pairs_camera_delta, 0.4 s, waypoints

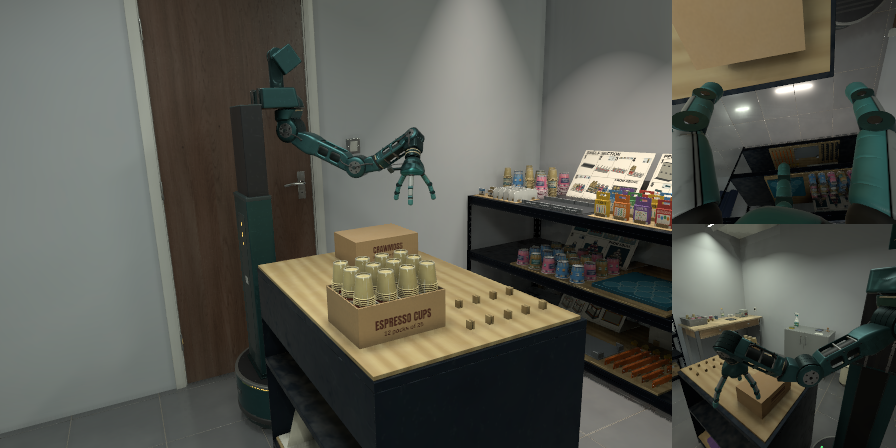R 303 -101 1872, 6 98 20, 28 -21 94, 148, tips 0 -84 152, 73 42 153, -73 42 153. Base. Camera 534, -5 -97 -22

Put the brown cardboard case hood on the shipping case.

position x=+5 y=+4 z=-19 rotation rx=+1.3 ry=+3.3 rz=+1.2 index index_x=+0 index_y=+0 index_z=+0 middle middle_x=+0 middle_y=+0 middle_z=+0 | base forward=+0 left=+0 turn_left=+0.0
